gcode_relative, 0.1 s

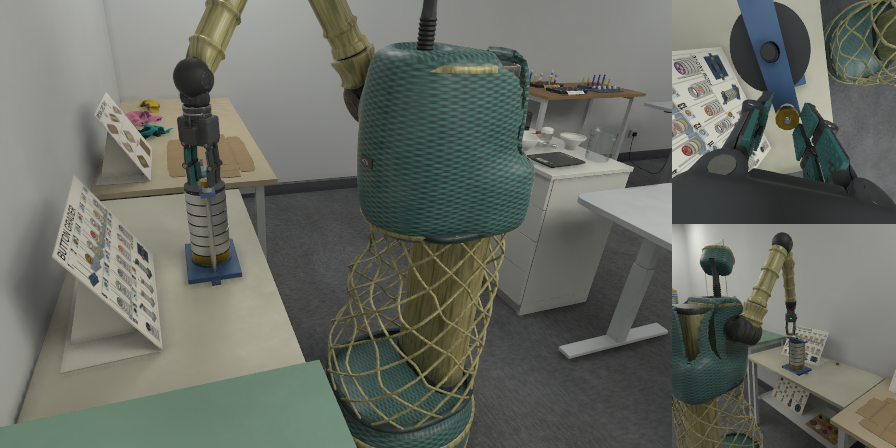R 611 -80 289, 0 0 -100, -76 65 1, 38. Base. Camera 812 996 698, -42 -79 -45, -89 45 4

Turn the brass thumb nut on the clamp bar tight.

G91 G1 X-0.6 Y-0.1 Z0.0 A0.0 B0.0 C8.2 S38.0
